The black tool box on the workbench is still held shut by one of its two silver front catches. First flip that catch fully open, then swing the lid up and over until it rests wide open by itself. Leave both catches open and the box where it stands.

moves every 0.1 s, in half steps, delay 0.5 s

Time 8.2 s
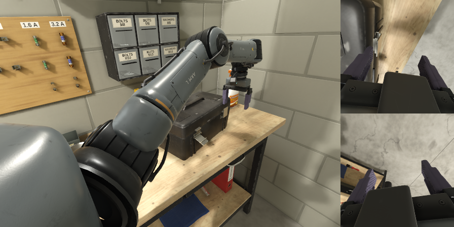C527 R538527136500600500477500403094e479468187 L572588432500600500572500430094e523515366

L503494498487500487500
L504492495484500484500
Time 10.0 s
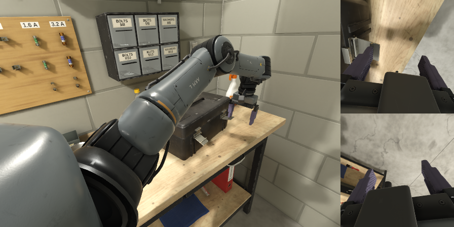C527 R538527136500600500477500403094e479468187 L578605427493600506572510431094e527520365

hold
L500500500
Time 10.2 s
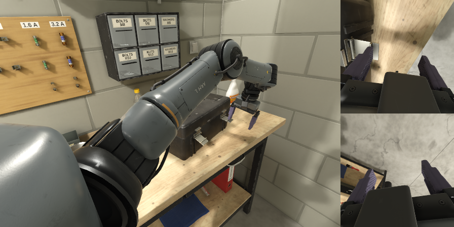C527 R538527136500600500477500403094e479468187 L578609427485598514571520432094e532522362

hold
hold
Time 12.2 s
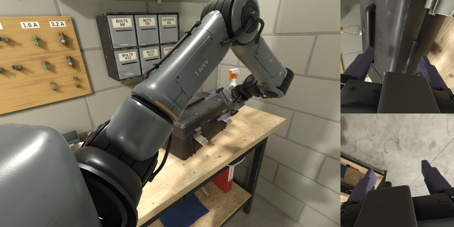C527 R538527136500600500477500403094e479468187 L543585422445565553547576455094e531500348

L475530524
L475530524
L482520517
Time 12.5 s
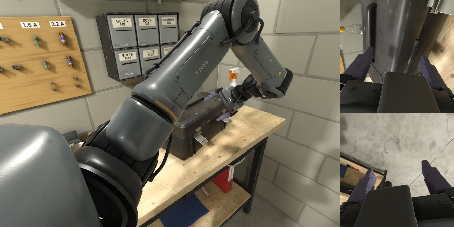C527 R538527136500600500477500403094e479468187 L543585422445564553546576455094e531499348

L490510509
hold
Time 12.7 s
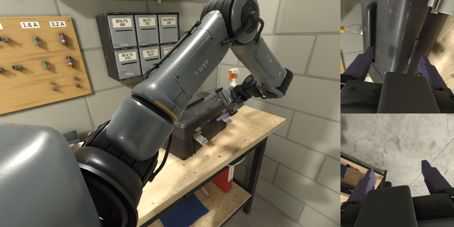C527 R538527136500600500477500403094e479468187 L543585422445564553546576455094e531499348

L498490501499500498500
L497476502498500497500
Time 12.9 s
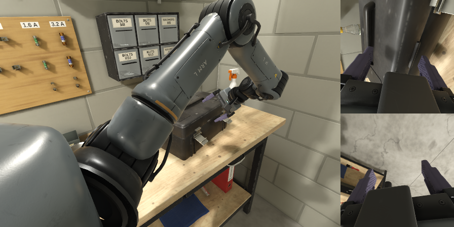C527 R538527136500600500477500403094e479468187 L540588425445564553546576455094e530501350

L494460506492500491500e472466497
L491444511485500486486e448456506
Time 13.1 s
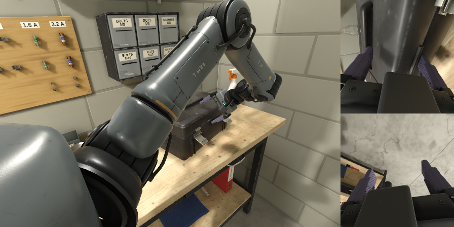C527 R538527136500600500477500403094e479468187 L538591427445564553546576455094e529502352

L483432518482500481500e427452513
L475424524479500476480
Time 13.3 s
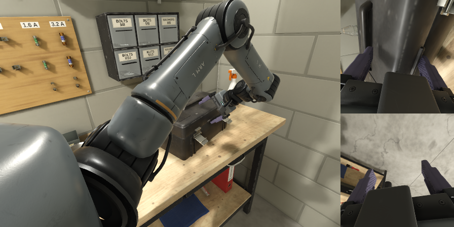C527 R538527136500600500477500403094e479468187 L537591427445564553546576455094e529502353

L471424529475500474500
L466428532475500474491
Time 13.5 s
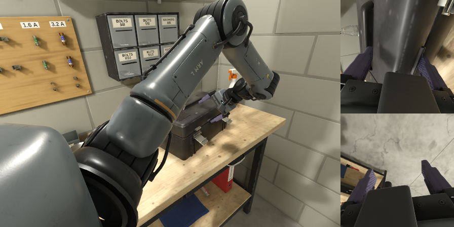C527 R538527136500600500477500403094e479468187 L537589427446566552547575454094e527500353

L461432539475500474500
L455436545475500474497
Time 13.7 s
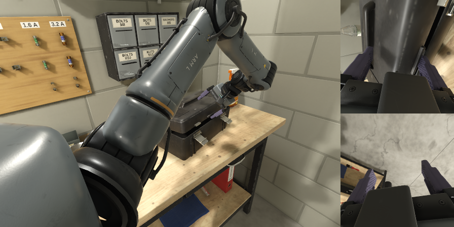C527 R538527136500600500477500403094e479467187 L536583428450571548551570450094e522495353

L449444549475500474500
L445452554475500474500
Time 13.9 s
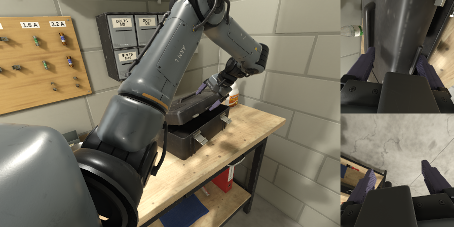C527 R538527136500600500477500403094e479467187 L534575430457580542557560445079e513490355

L442462556475498474500
L443470558476500475500e506552544
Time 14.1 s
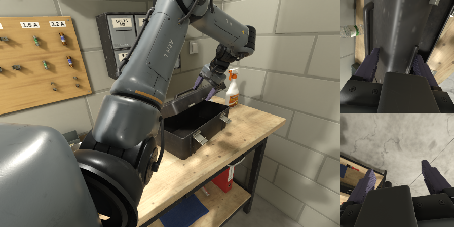C527 R538527136500600500477500403094e479467187 L531568433465588534563548439070e505487356

L445478554483500482500e500554543
L447486550492500491495
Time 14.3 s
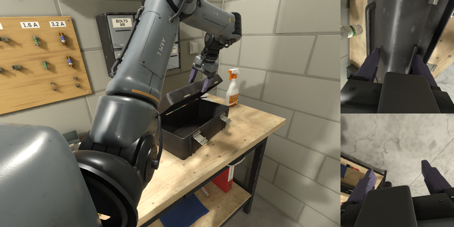C527 R538527136500600500477500403094e479467187 L526561438475594524567535435068e499487358

L454502543500500500500
L459516540507500507491
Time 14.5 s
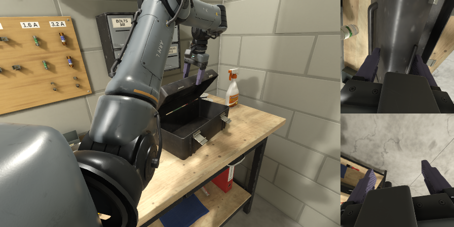C527 R538527136500600500477500403094e479467187 L520555444485598514570521432067e498489361

L461526539511500509500
L463532537512500511496
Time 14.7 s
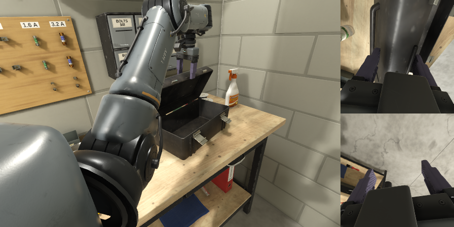C527 R538527136500600500477500403094e479467187 L514552450495600505572507431067e498495366

L463530535512500514500
L465530534512500514497
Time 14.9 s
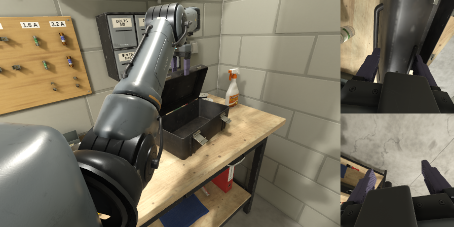C527 R538528136500600500477500403094e479468187 L508550455499600501572501431067e498501371

L468526531511500512500
L472520526509500510503
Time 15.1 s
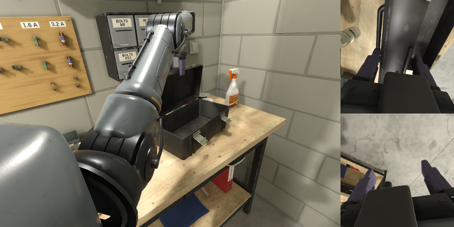C527 R538527136500600500477500403094e479467187 L504551460497600503572504431059e497505373

L477512520507500507500
L486506515505500504500
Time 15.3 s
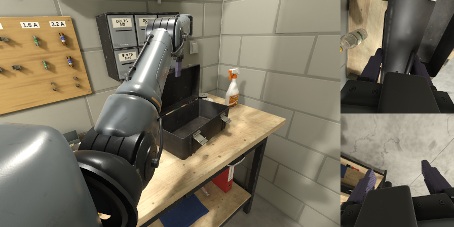C527 R538527136500600500477500403094e479467187 L499554464493599507572510431057e496507375

L493502507
hold
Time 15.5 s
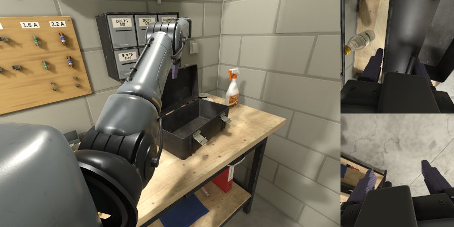C527 R538528136500600500477500403094e479467187 L495556468488599512571517432055e496509376

L500500500
hold
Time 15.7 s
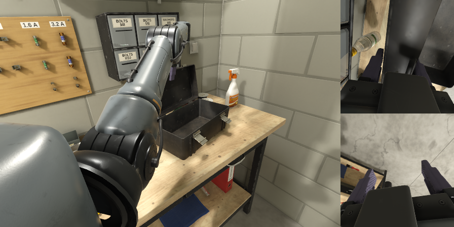C527 R538528136500600500477500403094e479468187 L492559471484597515570522432054e496511377

hold
hold
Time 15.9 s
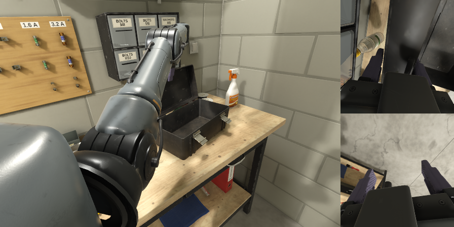C527 R538527136500600500477500403094e479468187 L490559473482597517570525433055e495512378

L505480497500500500504
L510456491
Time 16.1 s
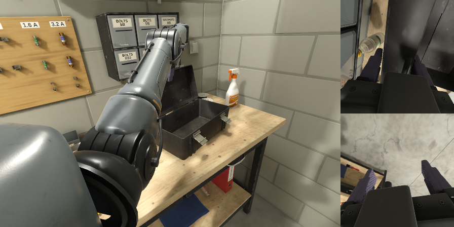C527 R538527136500600500477500403094e479468187 L490559473482597518570525433058e495512378

L517430486
L524416479500500500522
L536418464
L550428449500500500518
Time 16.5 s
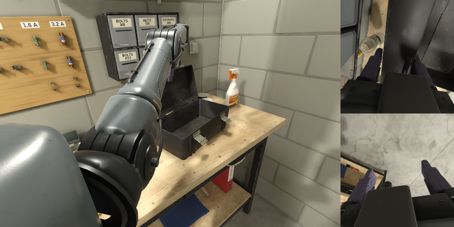C527 R538527136500600500477500403094e479467187 L490559473482597517570525433058e495512378

L565446439
L571462433
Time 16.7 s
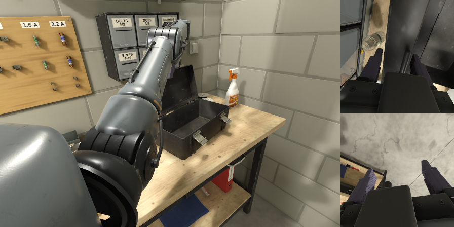C527 R538527136500600500477500403094e479468187 L491553472482597517570525433061e496511377

L561476440
L546488454
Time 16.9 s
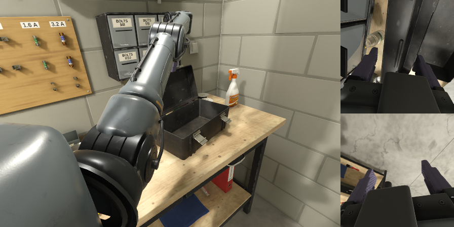C527 R538527136500600500477500403094e479467187 L494544469482597518570525433080e498509375

L525496476
hold
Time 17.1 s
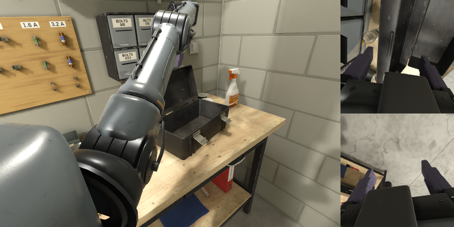C527 R538527136500600500477500403094e479468187 L500536463482597518570525433094e501503371

hold
L500500500
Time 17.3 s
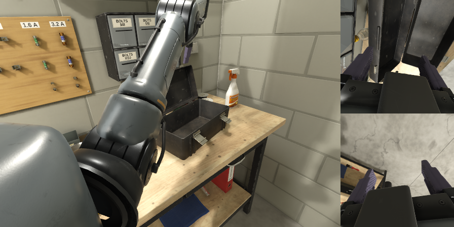C527 R538527136500600500477500403094e479468187 L508533455482597518570526433094e505497365

hold
hold
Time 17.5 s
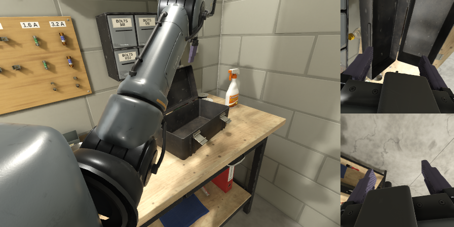C527 R538527136500600500477500403094e479468187 L512532451482597518570526433094e507493361

hold
hold
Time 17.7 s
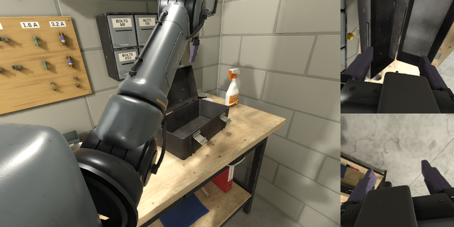C527 R538527136500600500477500403094e479468187 L513531451482597518570525433094e508493360

hold
hold
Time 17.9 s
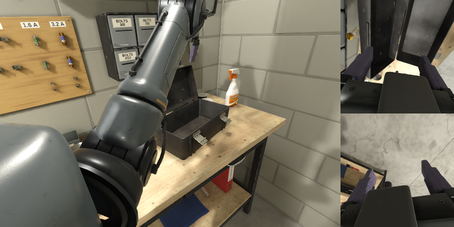C527 R538527136500600500477500403094e479468187 L513531451482597518570525433094e508493360

hold
hold
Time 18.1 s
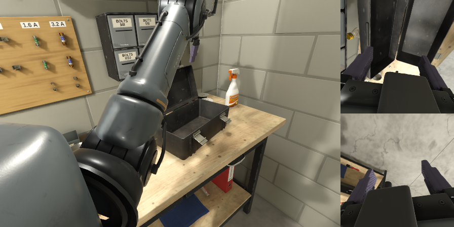C527 R538527136500600500477500403094e479468187 L513531451482597518570525433094e508493360

hold
hold
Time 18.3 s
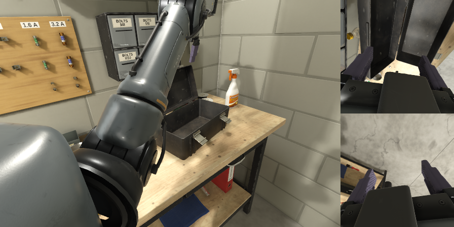C527 R538527136500600500477500403094e479468187 L513531451482597518570525433094e508493360

hold
hold
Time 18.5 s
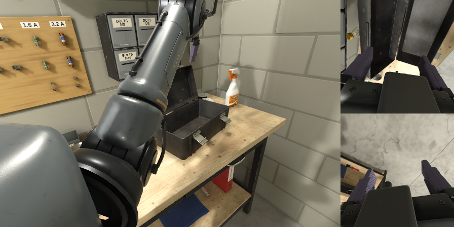C527 R538527136500600500477500403094e479468187 L513531451482597518570525433094e508493360

done
